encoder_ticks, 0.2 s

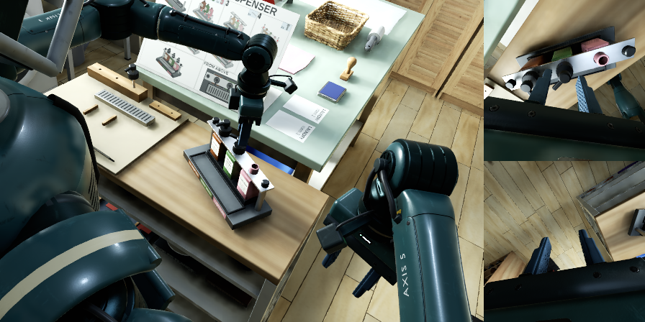R joints 102 76 -80 118 -77 108 -135, 359 -340 1075, 0 0 -100, 1 100 0, 46. L joints 94 15 -94 72 94 -88 -164, 536 47 967, 1 0 -100, -66 -75 0, 40. Torso joints 390. Base. Camera 5 -396 1536, 57 46 -69, 73 -66 16
3209,2912,1138,3389,1176,3272,510,46,3113,2216,979,2867,3115,1050,181,40,390,0,0,2048

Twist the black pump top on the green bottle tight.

3212,2910,1140,3387,1179,3277,511,46,3129,2214,962,2863,3139,1056,477,40,387,0,0,2048
